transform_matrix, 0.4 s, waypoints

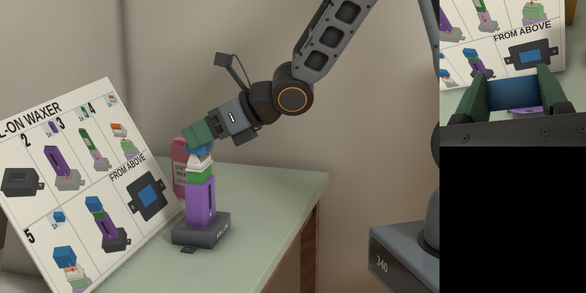R 405 -317 196, 76 -45 -47, -56 -82 -13, 56. Base. Camera 667 886 569, -23 -92 -31, -97 25 -3
matrix: 0.327 -0.562 0.760 0.405 -0.366 -0.817 -0.446 -0.317 0.872 -0.132 -0.472 0.196; gripper: 0.056
base: 0.000 0.000 0.000

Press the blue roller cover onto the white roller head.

matrix: 0.301 -0.566 0.768 0.400 -0.324 -0.818 -0.476 -0.320 0.897 -0.105 -0.429 0.186; gripper: 0.047
base: 0.000 0.000 -0.001
